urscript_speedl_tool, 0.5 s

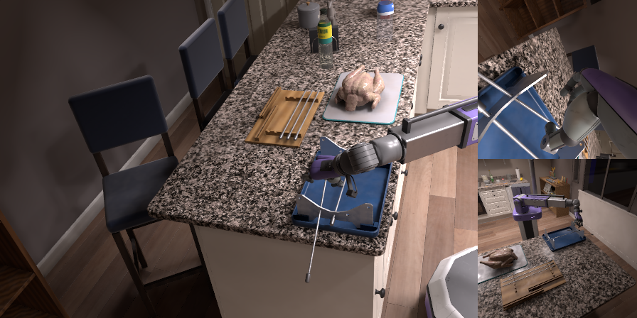R 109 941 1088, 6 88 47, -95 -10 30, 30, tips 16 13 109, 16 81 109, 6 37 87, -8 31 78, -18 32 70. Base. Camera 1072, -9 59 80, 99 16 0

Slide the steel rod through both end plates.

speedl(in_tool([0.005, -0.004, 0.075, 0.14, 0.02, 0.00]), a=5)
rq_move(245)
set_thumb([0.003, 0.031, -0.005])
set_index([0.003, -0.026, 0.000])
set_middle([0.000, 0.000, 0.000])
set_ring([0.000, 0.000, 0.000])
set_little([0.000, 0.000, 0.000])
set_base([0.000, 0.000, 0.000])
